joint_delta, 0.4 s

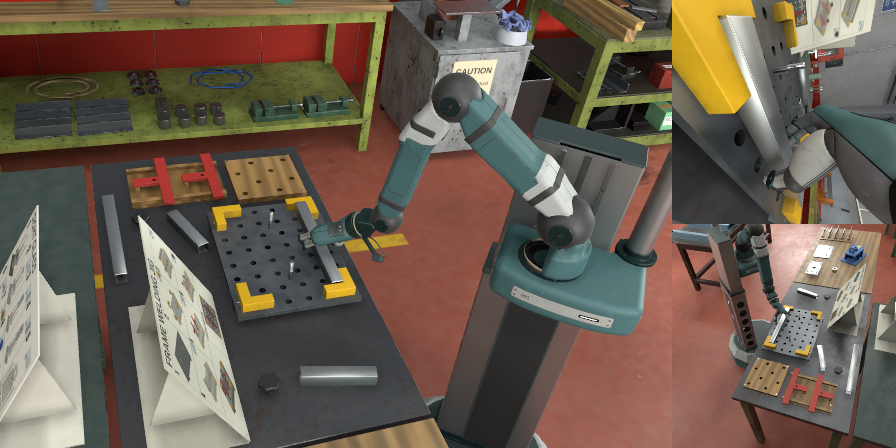R joints 92 48 122 -44 -49, 23 -542 50, -47 -40 -79, 57 -82 7, 46, tips 15 16 125, 23 77 125, 6 78 125. Torso joints 696. Base. Camera 1327 -81 1196, -75 -24 -61, -38 92 10

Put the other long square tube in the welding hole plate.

R500474511515500503t500498499i501502500m500502500 B500500500
